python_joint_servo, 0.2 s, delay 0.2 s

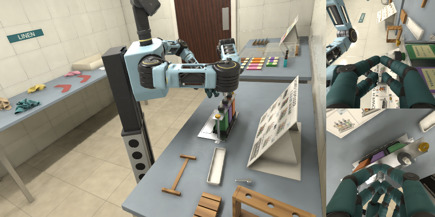R joints 84 22 -82 102 -95 96 47, 422 -22 230, 0 0 -100, -85 -52 0, 0, tips 19 -8 131, 19 7 131, -19 7 131, -19 -7 131. L joints 72 58 -117 113 24 39 29, 360 20 205, 3 -100 1, 2 0 -100, 0, tips 19 6 130, 19 -8 130, -19 -11 132, -19 8 132. Torso joints 756. Base. Camera 153 -1004 686, -7 89 -46, 99 -1 -17
right.servo_j([1.458, 0.390, -1.431, 1.780, -1.655, 1.683, 0.825])
right.gripper.move(0.000)
right.move_thumb(0.019, -0.008, 0.131)
right.move_index(0.019, 0.007, 0.131)
right.move_middle(-0.019, 0.007, 0.131)
right.move_ring(-0.019, -0.007, 0.131)
left.servo_j([1.263, 1.013, -2.036, 1.967, 0.424, 0.689, 0.507])
left.gripper.move(0.000)
left.move_thumb(0.019, 0.006, 0.130)
left.move_index(0.019, -0.008, 0.130)
left.move_middle(-0.019, -0.011, 0.132)
left.move_ring(-0.019, 0.008, 0.132)
torso.move(0.756)
base.move(0.000, 0.000, 0.000)

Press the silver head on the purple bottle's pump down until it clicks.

right.servo_j([1.449, 0.389, -1.439, 1.778, -1.666, 1.673, 0.824])
right.move_thumb(0.019, 0.002, 0.127)
right.move_index(0.019, -0.007, 0.124)
right.move_middle(-0.019, -0.007, 0.124)
right.move_ring(-0.019, 0.008, 0.124)
left.move_thumb(0.019, 0.004, 0.130)
left.move_index(0.019, -0.005, 0.129)
left.move_middle(-0.019, -0.004, 0.129)
left.move_ring(-0.019, 0.001, 0.129)
